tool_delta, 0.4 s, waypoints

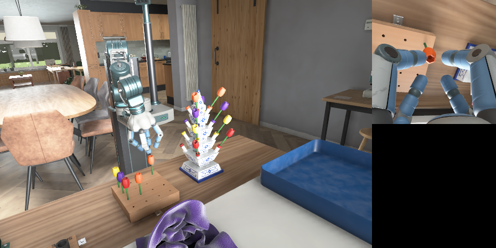R -176 386 868, 13 98 15, 99 -14 7, 38, tips 0 -28 157, 28 0 157, 0 28 157, -28 0 158. Base. Camera 1306, -2 32 95, 100 5 0

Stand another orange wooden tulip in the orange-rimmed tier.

R492494557500500500491t500504500i495500500m500495500r506500499 B500500499
